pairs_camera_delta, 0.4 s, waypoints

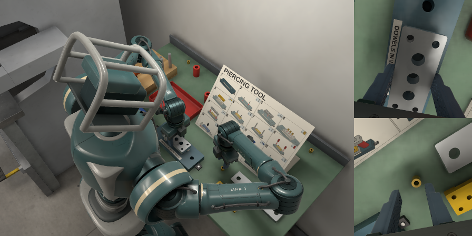R 181 170 1247, 2 60 80, 38 73 -56, 35. L -2 87 1306, 3 59 80, 74 -55 39, 52. Base. Camera 1160, -2 -60 -80

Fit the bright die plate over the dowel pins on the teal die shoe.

R: position x=+0 y=+0 z=+0 | L: position x=+0 y=+5 z=+6 grip=-10
